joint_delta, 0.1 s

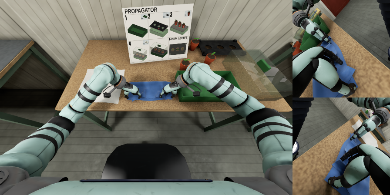R joints 46 49 -37 108 110 -86 -14, 441 -119 13, -3 0 -100, -1 100 0, 30, tips 13 12 105, 13 73 105, 5 36 62. L joints 41 30 -26 107 102 -105 -3, 436 71 13, -3 0 -100, -1 100 0, 36, tips 13 -4 103, 13 -70 105, 5 -36 62. Torso joints 193. Base. Head 0 50. Camera 165 0 495, 49 0 -87, 0 -100 0

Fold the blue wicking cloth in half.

R498504502500503499496492t500508499i500493500m500500500 L499505502499503499497495t500495502i500502500m500500501 B500500500
